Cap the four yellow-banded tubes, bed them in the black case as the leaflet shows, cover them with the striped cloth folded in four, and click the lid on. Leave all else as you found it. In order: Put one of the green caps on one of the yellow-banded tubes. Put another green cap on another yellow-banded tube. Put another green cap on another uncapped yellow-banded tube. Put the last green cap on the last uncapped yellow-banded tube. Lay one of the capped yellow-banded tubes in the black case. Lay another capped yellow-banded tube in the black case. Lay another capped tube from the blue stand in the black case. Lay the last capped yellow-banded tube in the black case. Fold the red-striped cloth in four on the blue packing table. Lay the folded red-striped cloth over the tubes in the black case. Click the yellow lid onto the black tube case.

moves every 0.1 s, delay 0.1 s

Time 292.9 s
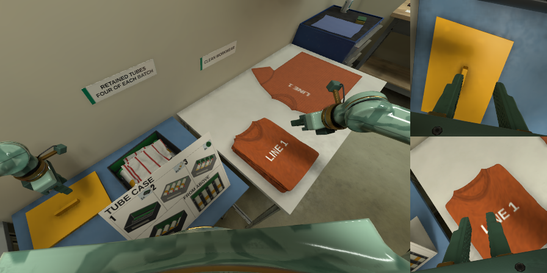C554 R580613346484582555596500528022e632555259 L375649301501600500570499428042e364560237

L461521481501503501500
L469516484
L479511489500501500500
L489505494
hold
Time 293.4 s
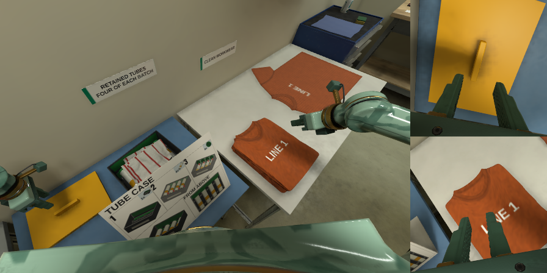C554 R580613346484582555596500528022e632555259 L355659291500600500566500425042e364561234

hold
hold
L500500500
hold
L501505500
L502514501
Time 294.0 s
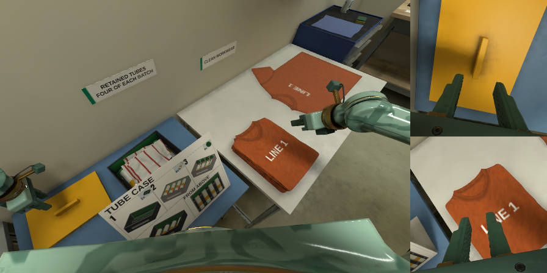C554 R580613346484582555596500528022e632555259 L354660291500600500566500425042e364561234

L502526501500501500500
L502536501
L503539501500501500500
L503535500
L502529500500501501500
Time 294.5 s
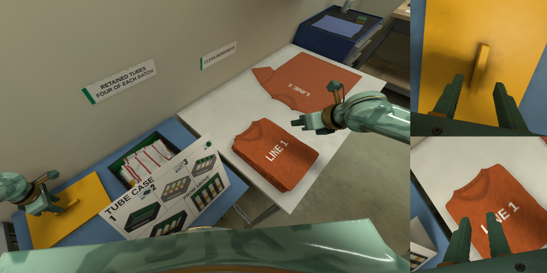C554 R580613346484582555596500528022e632555259 L355676292501600500565499424042e369573238

L501523499
L500518500
L499515500
L500510500
L500505499
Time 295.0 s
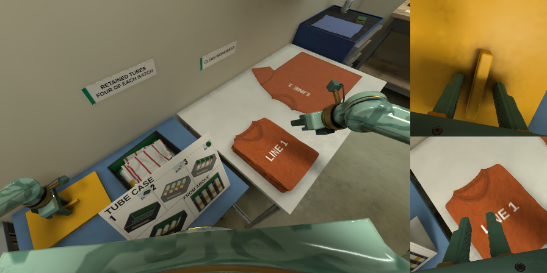C554 R580613346484582555596500528022e632555259 L356687292500600500564500423042e376582243

hold
hold
hold
L500499500
L500498500
hold
